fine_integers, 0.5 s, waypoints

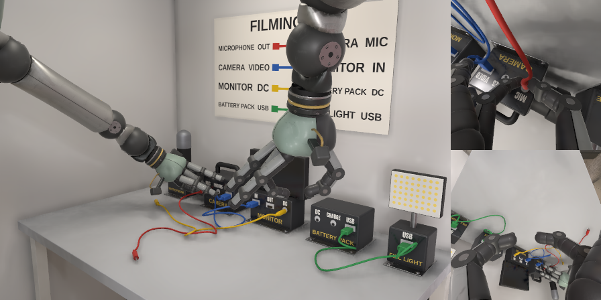R 525 -171 194, 17 20 -96, -77 64 -1, 24, tips 0 -22 129, 23 103 129, 0 20 130, -23 102 129. L 778 302 52, 65 -41 -64, 17 90 -40, 3, tips 0 10 143, 23 -79 145, 0 -11 146, -23 -84 143. Base. Camera -16 -510 395, 73 66 -20, 67 -74 0
52501,-17117,19376,-12332,26182,1554,2356,0,-2152,12907,2303,10287,12872,0,1974,13009,-2303,10239,12897,77785,30154,5220,79,23367,-5732,304,0,1017,14272,2303,-7924,14451,0,-1057,14644,-2303,-8415,14304,0,0,0

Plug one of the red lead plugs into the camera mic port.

52769,-17127,19217,-12522,26164,1617,2368,0,-2143,12918,2303,10258,12856,0,1963,13015,-2303,10201,12955,78074,30089,5533,99,23194,-5657,0,0,-1290,12988,2303,-7667,14516,0,2836,12037,-2303,-8834,14054,28,-7,-10
